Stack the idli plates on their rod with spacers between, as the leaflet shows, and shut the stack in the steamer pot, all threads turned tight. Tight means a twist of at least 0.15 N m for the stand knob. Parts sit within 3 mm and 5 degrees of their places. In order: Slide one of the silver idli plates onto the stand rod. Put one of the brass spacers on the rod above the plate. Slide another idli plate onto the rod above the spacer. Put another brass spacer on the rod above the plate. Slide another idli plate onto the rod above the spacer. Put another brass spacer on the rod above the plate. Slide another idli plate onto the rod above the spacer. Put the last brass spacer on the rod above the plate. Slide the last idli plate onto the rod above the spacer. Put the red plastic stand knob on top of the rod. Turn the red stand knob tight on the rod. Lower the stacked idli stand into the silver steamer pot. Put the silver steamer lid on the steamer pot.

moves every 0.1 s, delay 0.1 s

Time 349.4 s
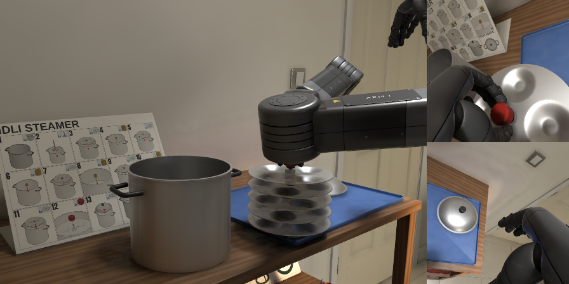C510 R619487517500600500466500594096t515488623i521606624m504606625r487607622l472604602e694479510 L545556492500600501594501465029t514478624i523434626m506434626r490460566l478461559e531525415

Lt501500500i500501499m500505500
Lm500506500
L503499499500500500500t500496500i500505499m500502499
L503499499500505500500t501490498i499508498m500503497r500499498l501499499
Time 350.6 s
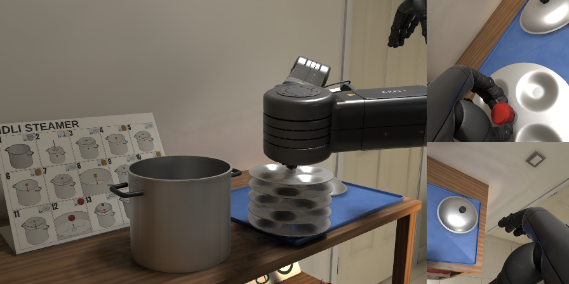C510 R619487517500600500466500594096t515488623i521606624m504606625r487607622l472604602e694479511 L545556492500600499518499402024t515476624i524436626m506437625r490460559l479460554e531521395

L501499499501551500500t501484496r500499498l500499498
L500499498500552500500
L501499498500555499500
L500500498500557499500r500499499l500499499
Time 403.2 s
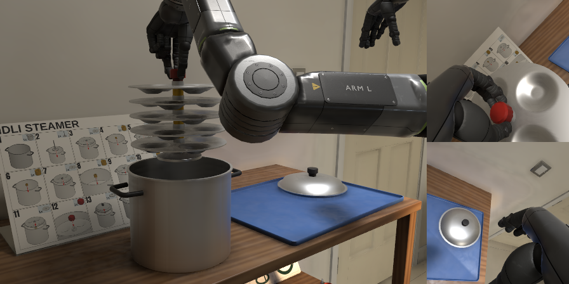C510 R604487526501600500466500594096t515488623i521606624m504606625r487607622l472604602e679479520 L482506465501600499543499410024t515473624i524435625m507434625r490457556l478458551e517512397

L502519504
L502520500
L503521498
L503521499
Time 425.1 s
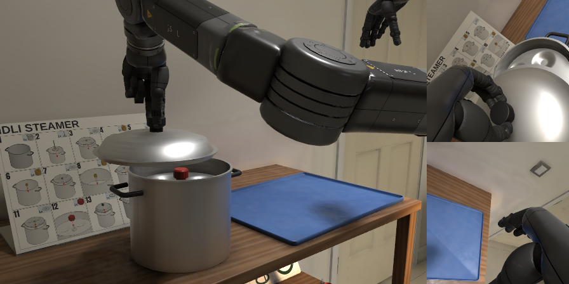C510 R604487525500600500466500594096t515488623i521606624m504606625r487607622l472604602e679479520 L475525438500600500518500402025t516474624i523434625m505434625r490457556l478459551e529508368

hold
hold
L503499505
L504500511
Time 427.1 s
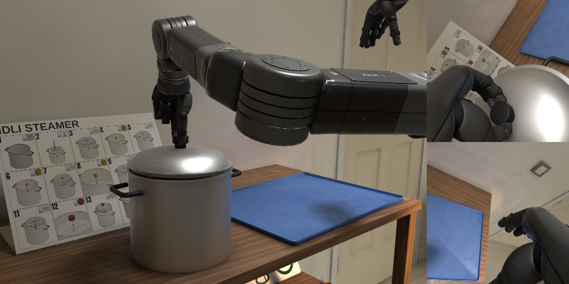C510 R604487526500600500465500594096t515488623i521606624m504606625r487607622l472604602e679479520 L483539468500600497518497402026t515475624i523434625m506434625r490457556l478459551e522511381

L501503498503500499500
L501502499
L501501500501500500500
hold
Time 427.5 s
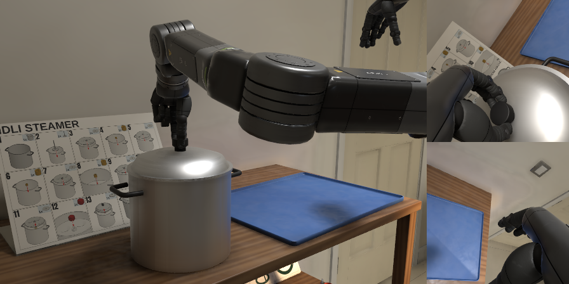C510 R604487525500600500465500594096t515488623i521606624m504606625r487607622l472604602e679479520 L483540468501600501518501402026t515475624i523434625m506434625r490457556l478459551e523510379

hold
hold
L501498501
hold
hold
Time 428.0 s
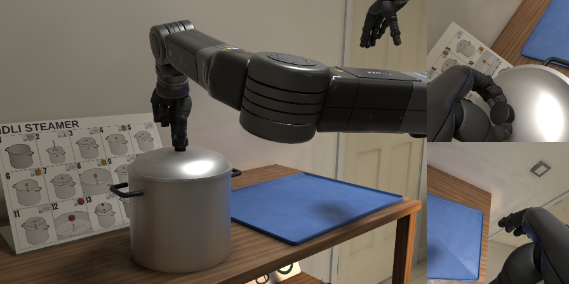C510 R604487525500600500466500594096t515488623i521606624m504606625r487607622l472604602e679479520 L482540468501600501518501402026t515475624i523434625m506434625r490457556l478459551e523510379

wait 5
Lt502481494i499510497m500507497
Lt500494499i500503499m500502499
Lt500501500i500499500m500499500
Lt500501500i499498500m500499500
L501499500t500501500i499498500m500498500
Lt500501500i500498500m500498500
Lt500505500i500494500m500493500r500501502l500501501
Lt500506500i500494500m500493500r500501504l500501503
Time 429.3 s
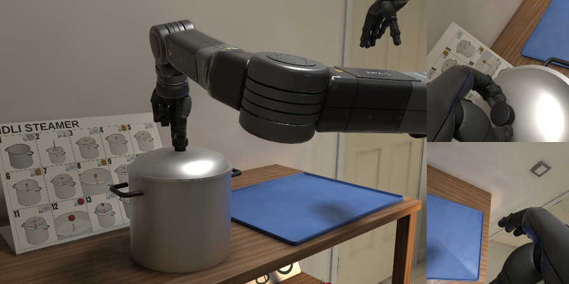C510 R604487526500600500466500594096t515488623i521606624m504606625r487607622l472604602e679479520 L482540468501600501518501402032t515478624i523431625m507432625r490457556l478459551e523510379

Lt500503500i500495500r500501503l500501503
Lr500501506l501501505
L502497500t501501500i500497500m500497500l500500503
L502493500i500497500r500501505l500500503
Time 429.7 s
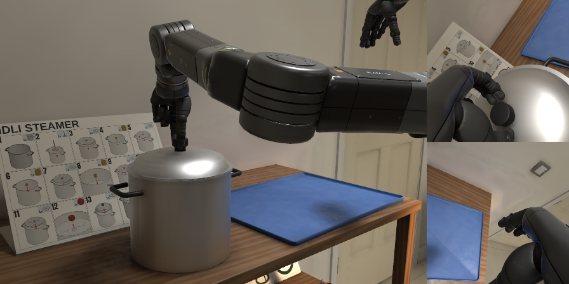C510 R604487526500600500466500594096t515488623i521606624m504606625r487607622l472604602e679479520 L482540468501600501518501402042t514482624i523425625m507425625r490459561l478460555e523510379

L502485499t500503500i500497500m500497500r500500502
L500473494t500508500i500493500m500493500r500500502l500500502
L498462487t500512500i500488500m500488500
L495455477
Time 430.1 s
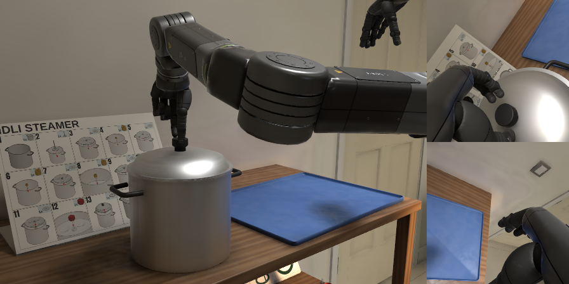C510 R604487526500600500465500594096t515488623i521606624m504606625r487607622l472604602e679479520 L482535467501600501518501402051t515486624i523420625m507420625r490460565l478460558e522510380

L494455469i500495500l501501501
L493457466
L494461468
L496471477
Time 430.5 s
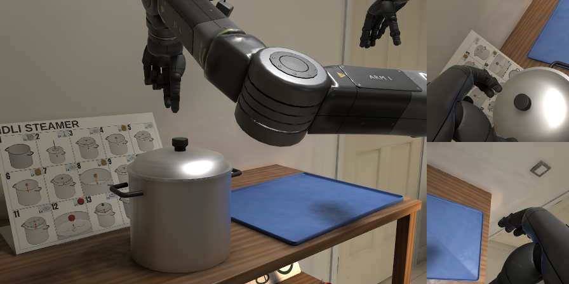C510 R604487526500600500465500594096t515488623i521606624m504606625r487607622l472604602e679479520 L480518456501600502518501402070t515495624i523411625m507410625r490460566l479461560e522510380

L498482486
L500491494
hold
hold
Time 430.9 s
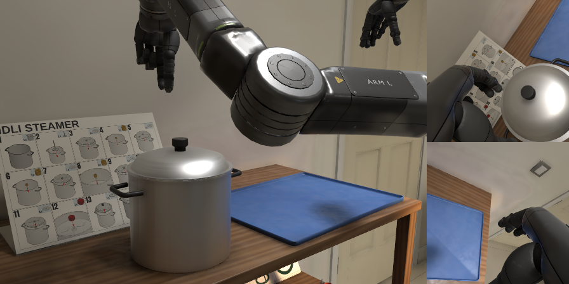C510 R604487525500600500465500594096t515488623i521606624m504606625r487607622l472604602e679479520 L478510449501600501518501402070t515496624i523411625m507410625r490460566l479461560e521511383

hold
hold
hold
hold
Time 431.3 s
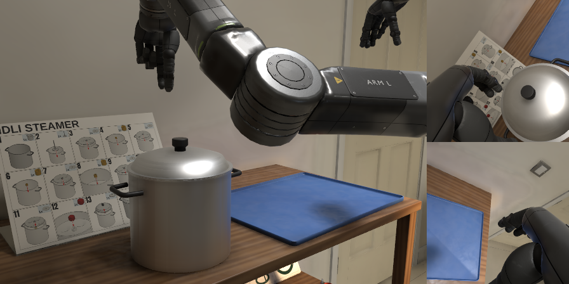C510 R604487525500600500466500594096t515488623i521606624m504606625r487607622l472604602e679479520 L479510449501600501518501402070t515496624i523411625m507410625r490460566l479461560e521511383

hold
hold
hold
hold
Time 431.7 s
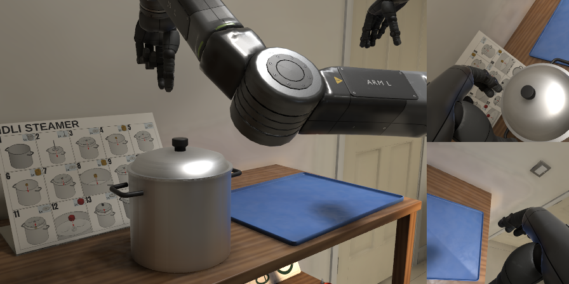C510 R604487526500600500466500594096t515488623i521606624m504606625r487607622l472604602e679479520 L479510449501600501518501402070t515496624i523411625m507410625r490460566l479461560e521511383

done
